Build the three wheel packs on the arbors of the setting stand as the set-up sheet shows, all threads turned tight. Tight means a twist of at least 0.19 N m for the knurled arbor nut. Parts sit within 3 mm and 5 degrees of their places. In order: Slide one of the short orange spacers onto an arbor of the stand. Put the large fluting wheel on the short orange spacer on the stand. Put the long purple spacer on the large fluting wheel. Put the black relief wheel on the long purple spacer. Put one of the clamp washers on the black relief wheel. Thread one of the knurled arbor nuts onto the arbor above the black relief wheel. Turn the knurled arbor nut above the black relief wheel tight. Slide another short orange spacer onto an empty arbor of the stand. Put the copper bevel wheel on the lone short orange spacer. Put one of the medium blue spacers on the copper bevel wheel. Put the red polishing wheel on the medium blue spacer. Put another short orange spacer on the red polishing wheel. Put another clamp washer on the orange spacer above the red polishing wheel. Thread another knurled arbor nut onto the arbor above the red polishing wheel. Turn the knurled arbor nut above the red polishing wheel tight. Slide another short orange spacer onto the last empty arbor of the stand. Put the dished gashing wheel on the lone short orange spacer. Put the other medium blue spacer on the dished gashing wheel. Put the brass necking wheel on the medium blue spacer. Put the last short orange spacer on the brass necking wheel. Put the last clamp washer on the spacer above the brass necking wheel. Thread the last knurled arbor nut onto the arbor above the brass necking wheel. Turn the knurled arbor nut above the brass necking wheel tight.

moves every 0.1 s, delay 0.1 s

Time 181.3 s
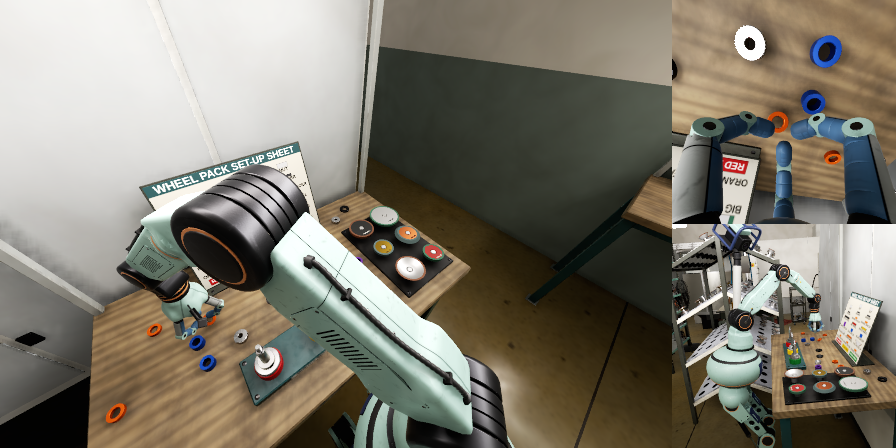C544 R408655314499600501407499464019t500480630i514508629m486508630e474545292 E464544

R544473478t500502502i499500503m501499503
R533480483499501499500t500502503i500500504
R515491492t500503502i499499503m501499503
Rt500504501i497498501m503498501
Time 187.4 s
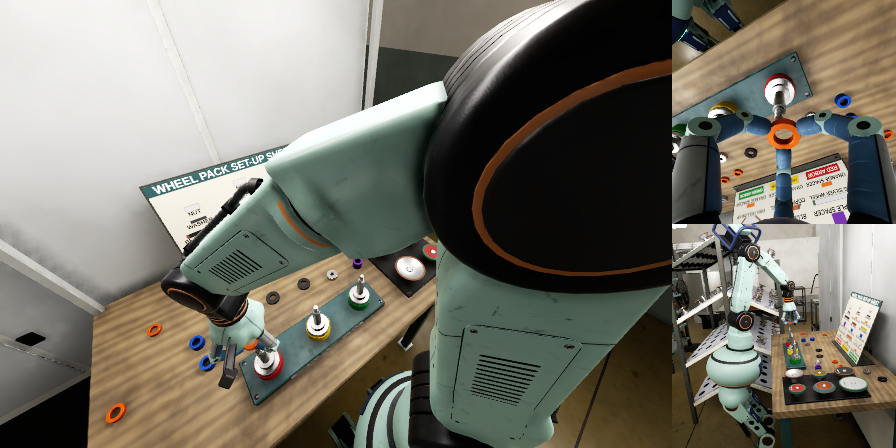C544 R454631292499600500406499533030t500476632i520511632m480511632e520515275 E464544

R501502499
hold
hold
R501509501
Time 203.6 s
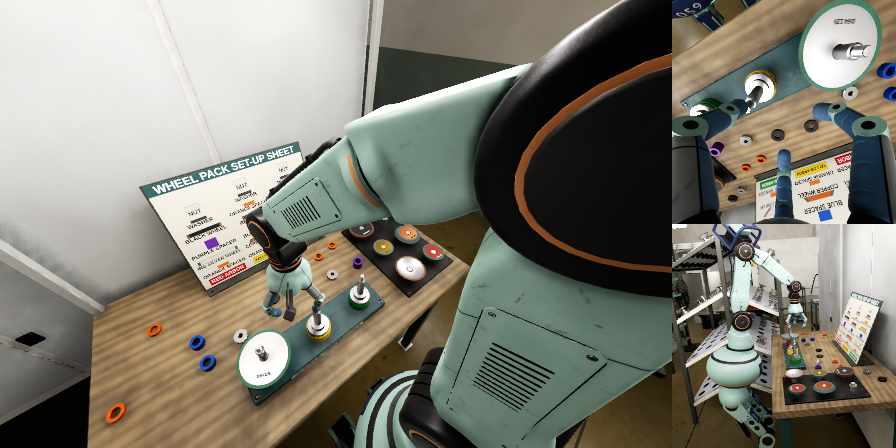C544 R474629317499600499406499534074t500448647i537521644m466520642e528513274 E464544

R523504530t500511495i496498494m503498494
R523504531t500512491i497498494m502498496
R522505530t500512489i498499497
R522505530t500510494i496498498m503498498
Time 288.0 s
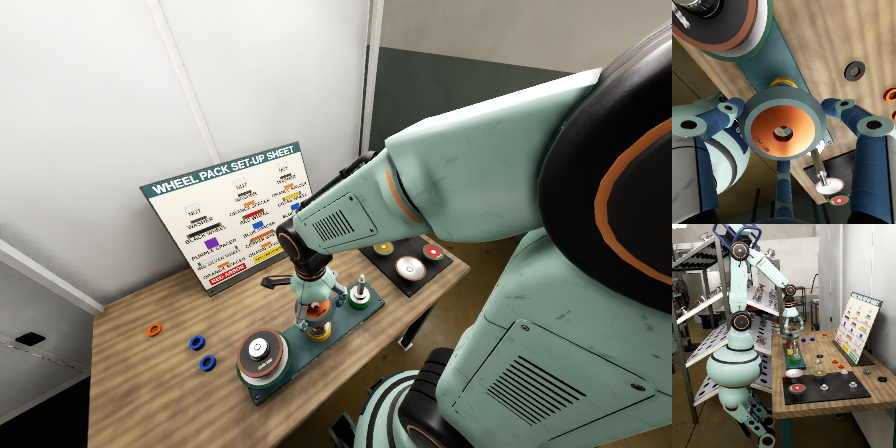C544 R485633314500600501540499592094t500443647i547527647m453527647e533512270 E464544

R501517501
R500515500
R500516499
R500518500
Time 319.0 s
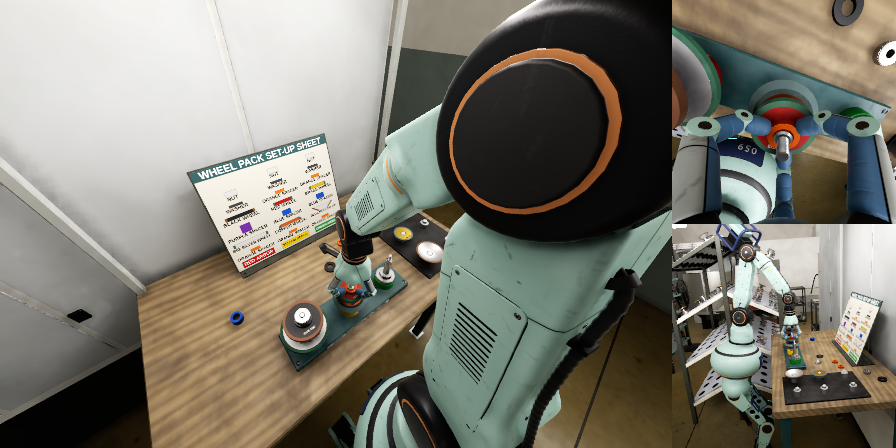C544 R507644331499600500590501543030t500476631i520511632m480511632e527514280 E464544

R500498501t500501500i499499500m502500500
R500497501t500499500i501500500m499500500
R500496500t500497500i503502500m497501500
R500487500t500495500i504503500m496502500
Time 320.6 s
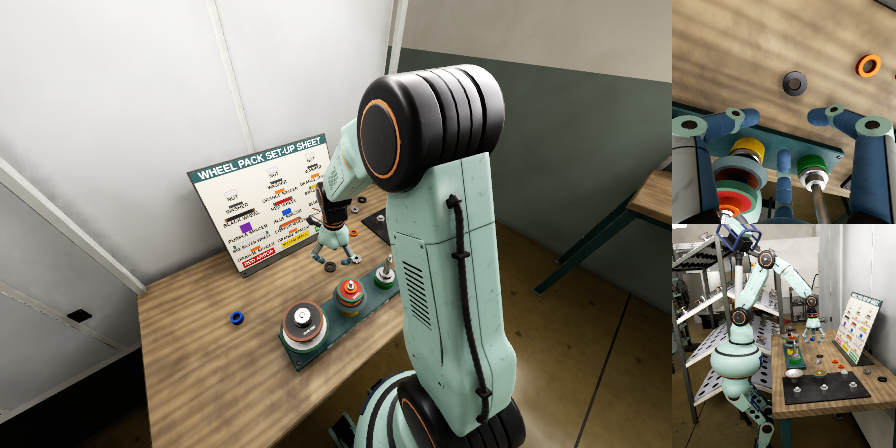C544 R494651364500600499590500543059t500462639i532519639m467519639e517525305 E464544

R494540516
R496532510
R498523504
R500512500501500500500
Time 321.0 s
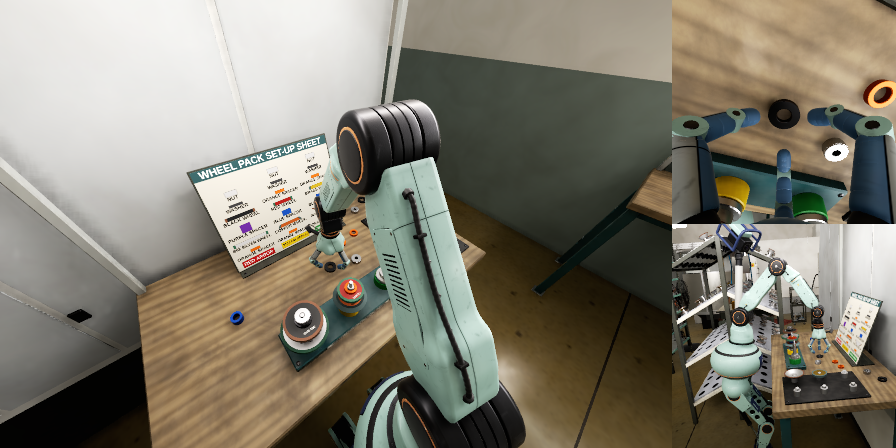C544 R492667370500600500590500543059t500462640i532519639m467519639e512536319 E464544

hold
R500500500
hold
R500501500t500502498i496498494m504498494
R499507501t500505493
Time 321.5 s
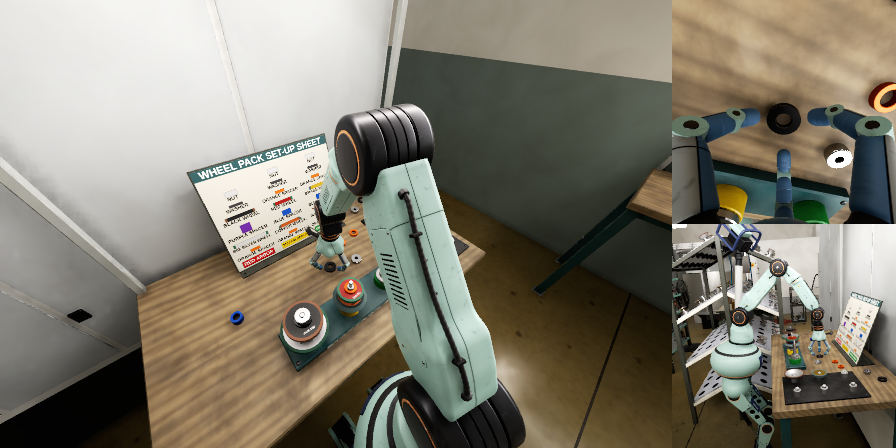C544 R492668370500600500590500543059t500462640i532519639m467519639e511538320 E464544

R499513502i496498495m504498495
R499515502i496498498m504498498
R500513500i496498499m504498499
R500508500t500502500i495497500m504498500
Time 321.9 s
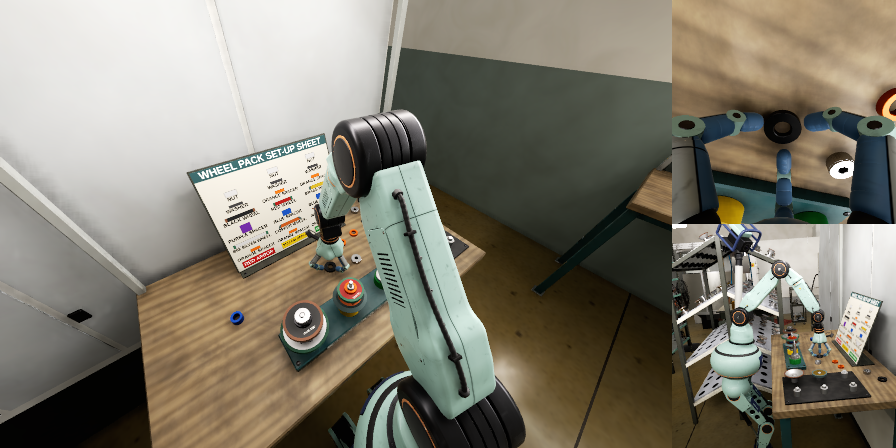C544 R491673371500600500590500543048t500467633i527516633m473516633e510541323 E464544

Rt500503500i496497500m504497500
R500501500t500504500i496497500m500499500
Ri500500499m499500500
Rt500500499i497499498m503499499
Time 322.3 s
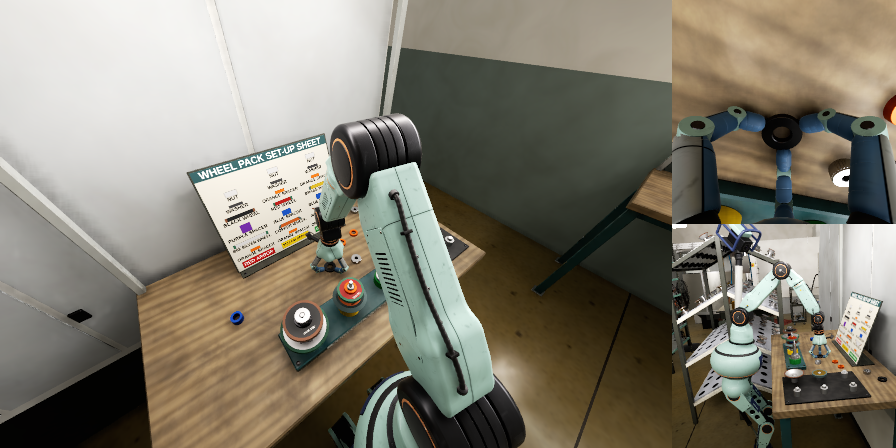C544 R491675371500600500590500543041t500470633i523513633m475514633e509542324 E464544

Rt500502499i494497497m507497497
Rt500503499i493496497m508496497
hold
R500498500
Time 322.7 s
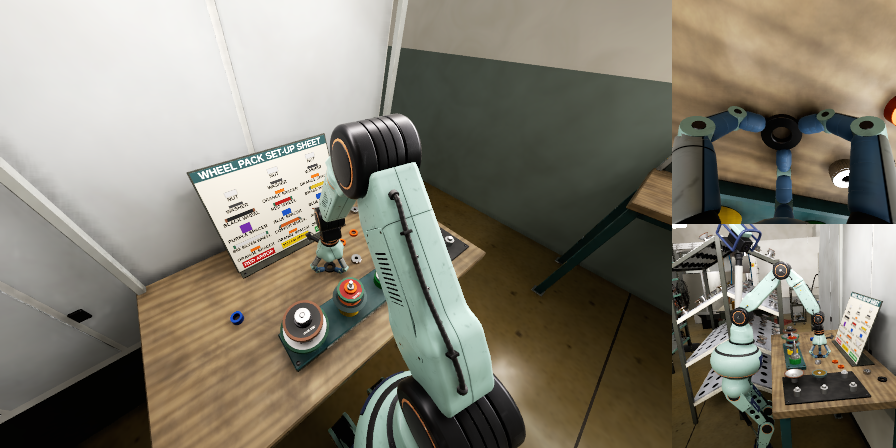C544 R491675371500600500590500543039t500470633i523513632m477513632e509542324 E464544

R501488499
R501476497
R503464491
R506457484
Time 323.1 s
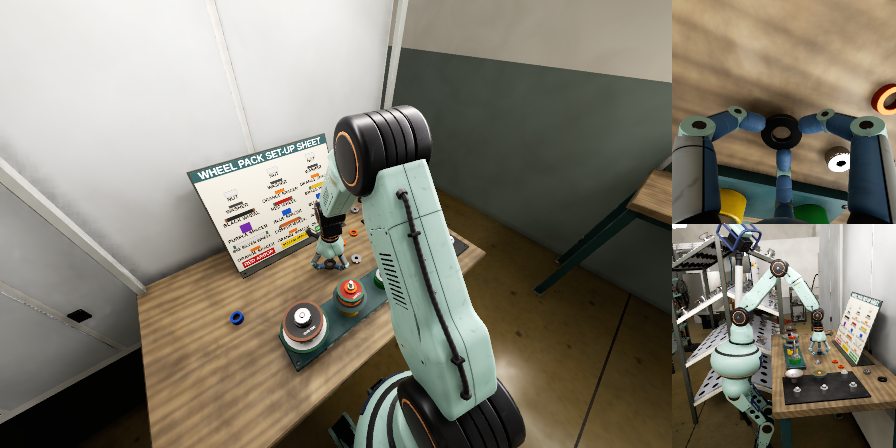C544 R492668370500600500590500543039t500469633i523512632m477513632e511538321 E464544

R509455477
R511459471
R513463466
R514467463
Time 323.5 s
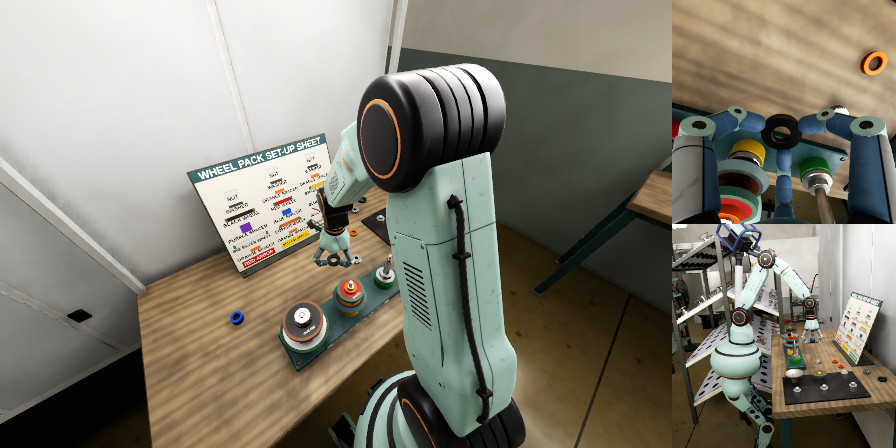C544 R496649359499600501590500543039t500469633i523512632m477513632e517525305 E464544

R514468462
R515470461
R515473461
R514478463
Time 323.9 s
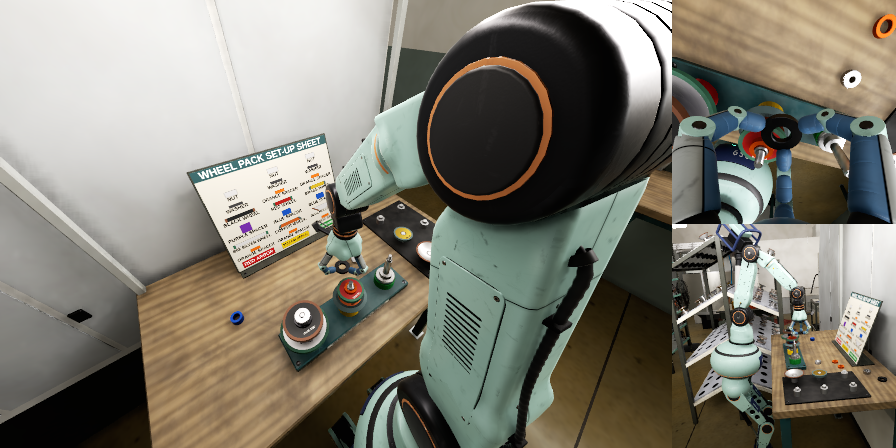C544 R503636342499600501590500543039t500469633i523512632m477513632e525516284 E464544

R510491471
R506503482
R503505493
hold
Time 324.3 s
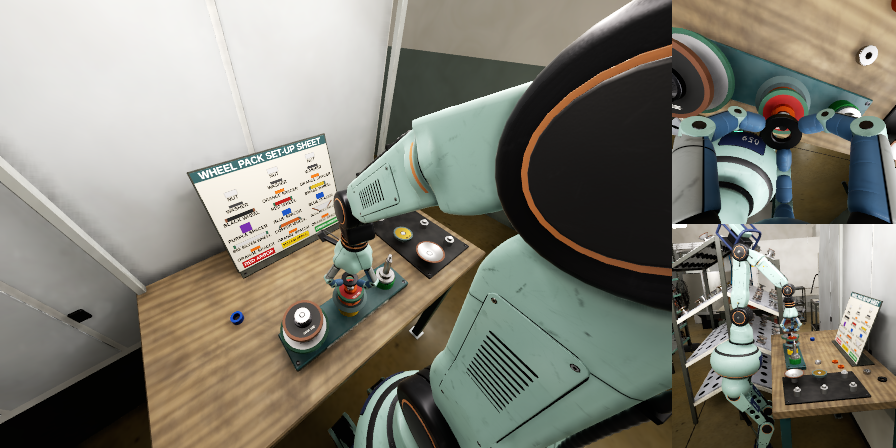C544 R506633331500600501590500543039t500469633i523512632m477513632e531513271 E464544

hold
hold
R502507500
R503514500
R502516501
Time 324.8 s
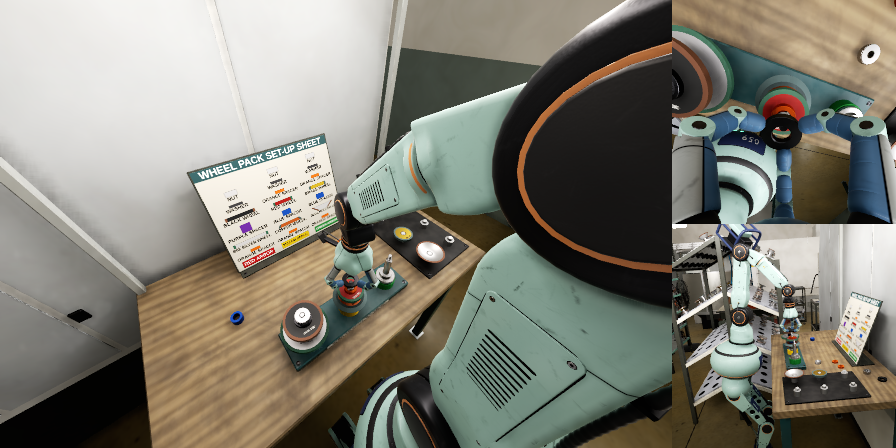C544 R507634331500600500590500543039t500469633i523512632m477513632e531513272 E464544

R500513501
R500511499
R500509499
Rt500504498m505496498
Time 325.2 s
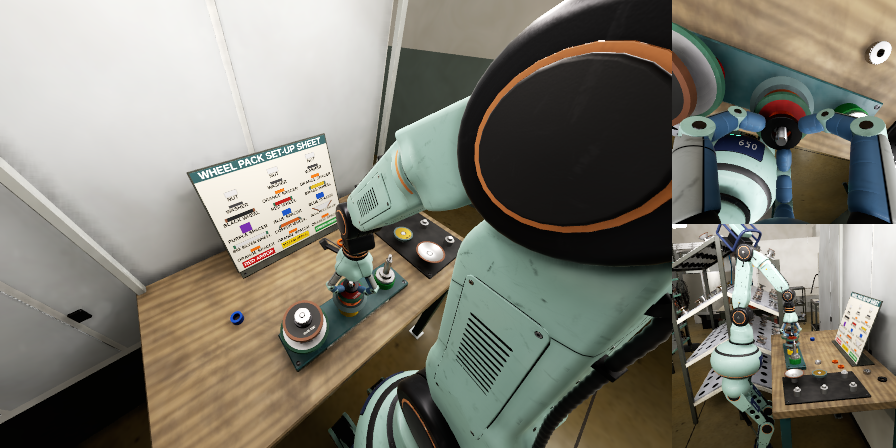C544 R507641331500600500590500543039t500469633i523512632m477513632e529514276 E464544

R500502500
hold
hold
R500499500t500503499i495498498m504498498
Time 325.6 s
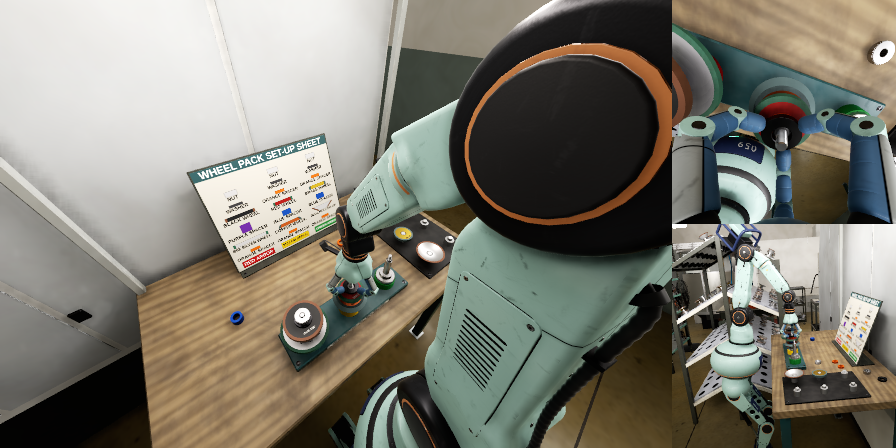C544 R507642331500600500590500543039t500470633i523512632m477513632e528514278 E464544

R500499500500501500500t500501500i498499500m502499500
R500498500t500499501i501500500m499500500
R500495500t500497504i503502500m497501500
R500486500t500494507i504503499m496502500
R500477499t500493508i509506507m491506507
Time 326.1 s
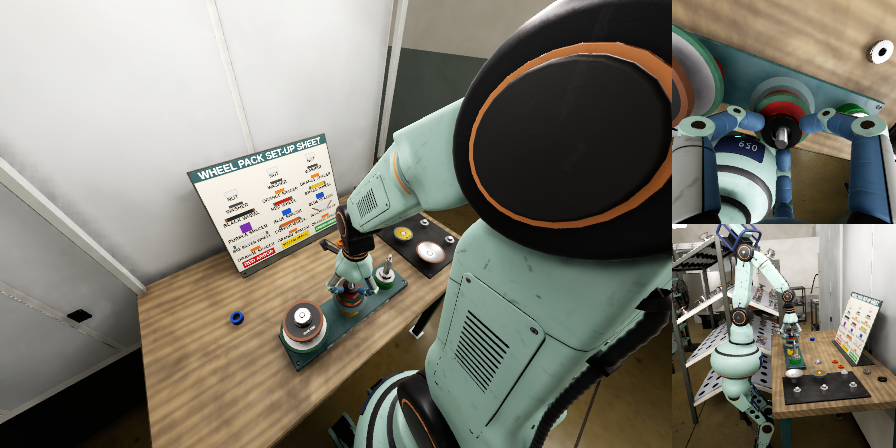C544 R507641331500600500591500542043t500468635i524513633m475513633e529514277 E464544

R501475499t500496503m493505507
R501478500t500497501
R500487501t500500498
hold
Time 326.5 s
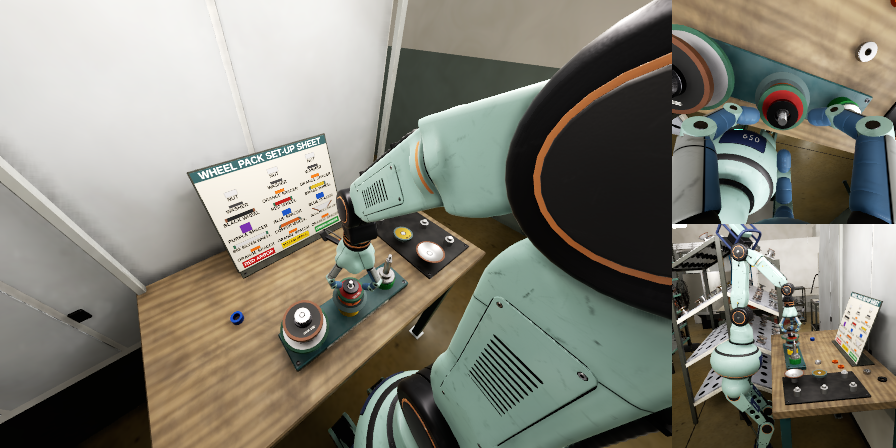C544 R508631331500600501591500542060t500461641i533519639m467519639e532512269 E464544

Rt500502498
hold
R500501501500499500500t500502499i495497494m505498494
R502504510500494500500t500505494
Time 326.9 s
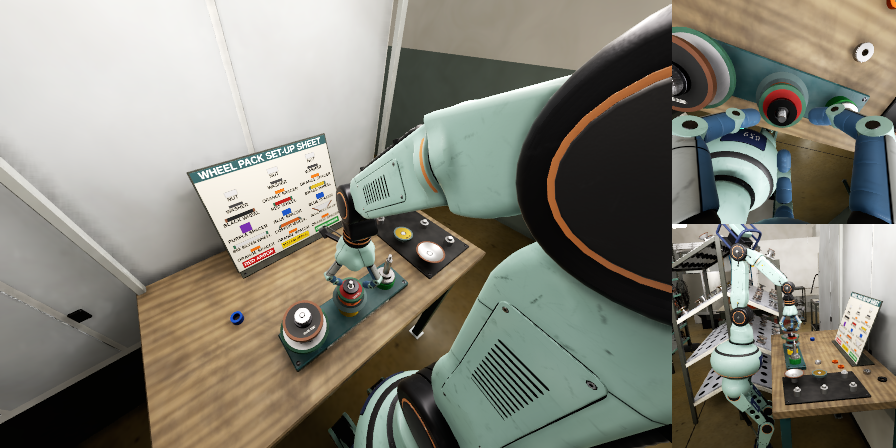C544 R508630331500600500591500542060t500463639i533519640m467519640e532512268 E464544

R504507521500488500500t500504495i496498494m504498494
R505514528500484500500
R506520531500482500500t500501499
R506523531500481500500t500501501i498499499m502498499
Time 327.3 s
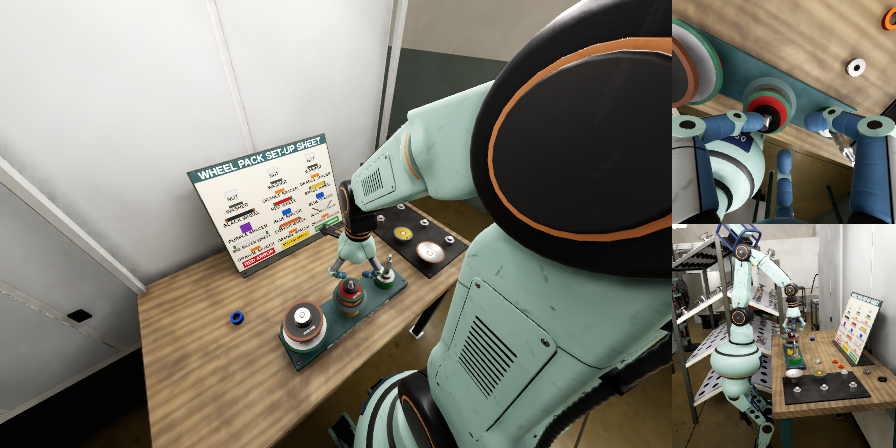C544 R509633339500600500583500556049t500467634i528516633m472516633e529514276 E464544

R506523531501482500500t500502502i493496498m506496498
R506523531501482499500t500500499i500500501m499500500
R506523531501481499500i502501501m498501501
R505523531501482500500
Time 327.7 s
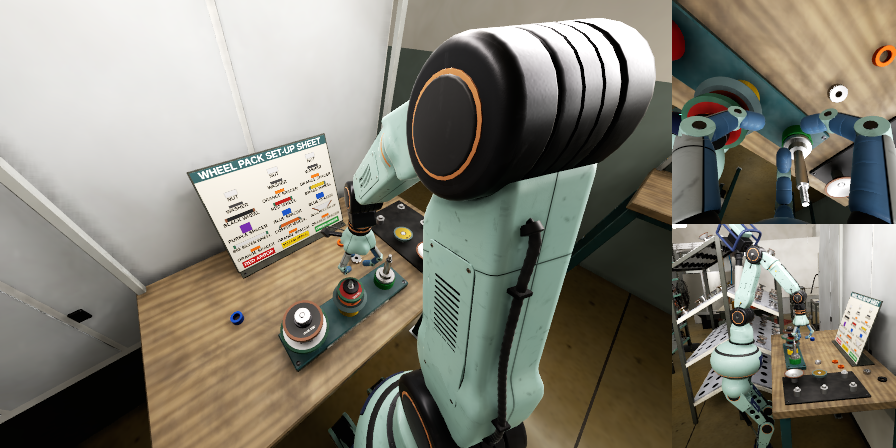C544 R511643353500600499563501577042t500469635i524514632m475514631e525519294 E464544

R505523530501482500500
R506524530501481500500
R506525530501481500500
R505526528501482500500
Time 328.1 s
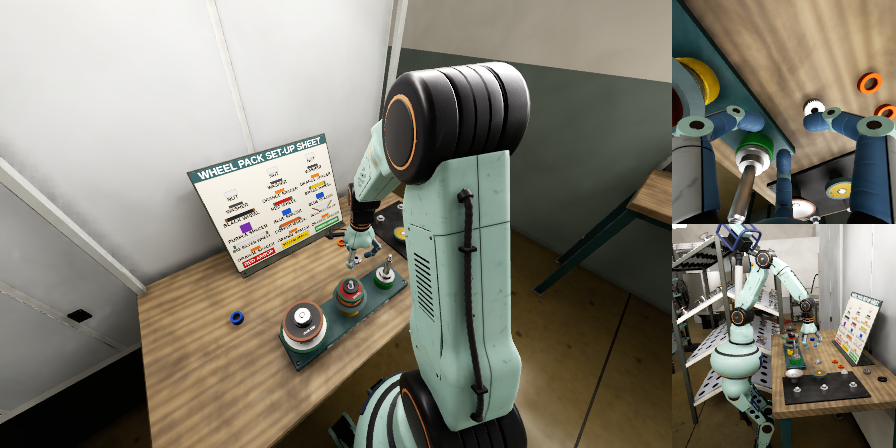C544 R514653366500600499539501592047t500468633i527516633m473515633e523526310 E464544

R505527525501483500500
R503526518501486500500
R502522510501490500500
R501512504501494500500
